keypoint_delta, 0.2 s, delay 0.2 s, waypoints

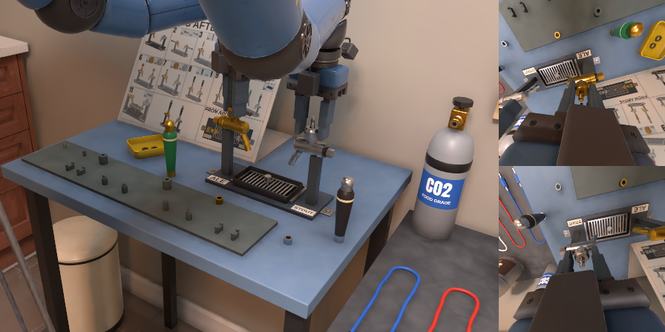R 130 359 848, 0 100 0, -83 0 55, 36. L -14 358 939, 0 100 0, -50 0 86, 26. Base. Camera 1360, 2 46 89, 100 -4 0

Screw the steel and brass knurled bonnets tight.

R500499500469501520529501480 L501501500512500478487500521 B500500500
